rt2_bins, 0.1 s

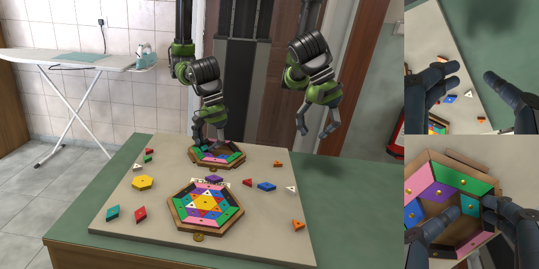R 391 -77 881, -11 -18 -98, -51 -83 21, 29, tips 0 -24 145, 12 22 147, -12 22 146. L 422 233 980, 0 0 -100, 44 90 0, 31, tips 0 24 146, 12 -24 147, -12 -23 147. Base. Camera 1164 6 1307, -89 -11 -45, -15 99 5

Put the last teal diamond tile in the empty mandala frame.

0 128 127 128 128 128 128 193 128 128 128 128 128 128 128 128 128 128 128 128 128 128 128 193 128 128 128 128 128 128 128 128 128 128 128 128
